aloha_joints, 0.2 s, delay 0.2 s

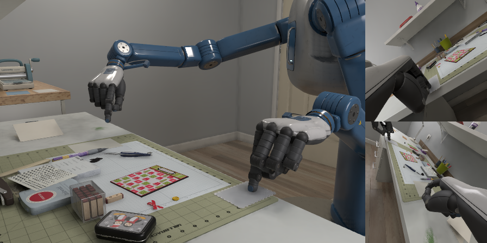R joints 72 -6 -67 46 93 -62 -51, 814 283 57, 0 16 -99, -1 99 16, 0, tips 47 110 134, 41 156 172, 7 57 91, -14 53 83, -31 53 77. L joints -24 -5 61 137 26 -47 -4, 338 705 17, 41 40 -82, -58 -58 -58, 0, tips 30 -63 114, 25 -67 176, 9 -61 105, -14 -57 94, -32 -55 85. Torso joints 254. Camera 382 1313 284, 17 -96 -22, -99 -17 -1
[-0.411, -0.087, 1.064, 2.392, 0.457, -0.822, -0.078, 0.00, 0.030, -0.063, 0.114, 0.025, -0.067, 0.176, 0.009, -0.061, 0.105, -0.014, -0.057, 0.094, -0.032, -0.055, 0.085, 1.250, -0.103, -1.161, 0.800, 1.627, -1.079, -0.897, 0.00, 0.047, 0.110, 0.134, 0.041, 0.156, 0.172, 0.007, 0.057, 0.091, -0.014, 0.053, 0.083, -0.031, 0.053, 0.077, 0.254]

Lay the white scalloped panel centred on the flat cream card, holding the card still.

[-0.425, -0.060, 1.051, 2.390, 0.436, -0.824, -0.036, 0.00, 0.030, -0.063, 0.114, 0.024, -0.067, 0.177, 0.009, -0.061, 0.105, -0.014, -0.057, 0.094, -0.032, -0.055, 0.085, 1.249, -0.103, -1.161, 0.799, 1.627, -1.078, -0.898, 0.00, 0.047, 0.110, 0.134, 0.041, 0.156, 0.172, 0.007, 0.057, 0.091, -0.014, 0.053, 0.084, -0.031, 0.053, 0.077, 0.255]
